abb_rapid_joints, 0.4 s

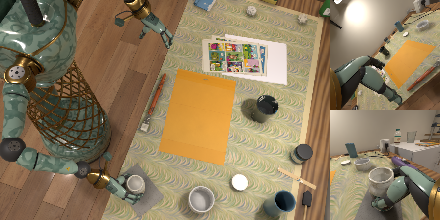R joints 89 73 65 89 -153 -15 133, 514 -344 813, 53 52 -67, 71 -71 0, 63, tips 13 2 104, 18 77 105, 3 78 105. L joints 151 25 56 95 112 66 -121, 428 93 1045, 0 0 -100, -100 0 0, 81, tips 13 10 103, 18 -89 104, 3 -89 105. Torso joints 592. Camera 628 -582 1970, -8 43 -90, 95 31 6
T_ROB_R: MoveAbsJ [88.5,73.3,65.0,88.6,-153.4,-15.1,132.8], vmax, fine, tool0;
T_ROB_R: g_MoveTo 62.9;
T_ROB_R: Set_thumb [12.8,1.9,104.3];
T_ROB_R: Set_index [18.1,77.1,105.2];
T_ROB_R: Set_middle [3.3,77.7,105.1];
T_ROB_L: MoveAbsJ [151.3,24.9,55.6,95.2,111.6,66.0,-121.1], vmax, fine, tool0;
T_ROB_L: g_MoveTo 80.6;
T_ROB_L: Set_thumb [12.7,10.3,103.3];
T_ROB_L: Set_index [17.8,-89.0,104.3];
T_ROB_L: Set_middle [3.5,-89.5,105.3];
Set_torso [591.7];

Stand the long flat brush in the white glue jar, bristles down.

T_ROB_R: MoveAbsJ [108.4,76.5,52.8,93.6,-132.0,-19.0,113.5], vmax, fine, tool0;
T_ROB_R: g_MoveTo 80.6;
T_ROB_R: Set_thumb [12.1,-11.0,103.2];
T_ROB_R: Set_index [18.1,86.3,105.2];
T_ROB_R: Set_middle [3.3,89.9,105.1];
T_ROB_L: MoveAbsJ [151.5,25.0,55.5,95.4,111.6,66.1,-121.0], vmax, fine, tool0;
